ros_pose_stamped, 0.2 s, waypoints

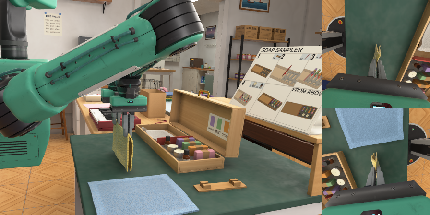R 383 -86 132, 1 1 -100, -100 1 -1, 5. L 382 80 134, 0 -1 -100, 100 -1 0, 4. Base. Camera 153 -957 379, 36 92 -17, 93 -36 5
right_pose: {position: {x: 0.3831, y: -0.0859, z: 0.1318}, orientation: {x: -0.704, y: 0.710, z: 0.000, w: 0.006}}
right_gripper: {position: 0.0046}
left_pose: {position: {x: 0.3816, y: 0.0804, z: 0.1336}, orientation: {x: 0.711, y: 0.703, z: -0.003, w: 0.004}}
left_gripper: {position: 0.0043}
base: {forward: 0.0000, left: 0.0000, turn_left: 0.000}

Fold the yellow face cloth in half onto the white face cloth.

right_pose: {position: {x: 0.3833, y: -0.0856, z: 0.1339}, orientation: {x: -0.704, y: 0.710, z: 0.000, w: 0.005}}
right_gripper: {position: 0.0032}
left_pose: {position: {x: 0.3818, y: 0.0808, z: 0.1344}, orientation: {x: 0.711, y: 0.703, z: -0.003, w: 0.003}}
left_gripper: {position: 0.0023}
base: {forward: -0.0001, left: -0.0001, turn_left: 0.000}
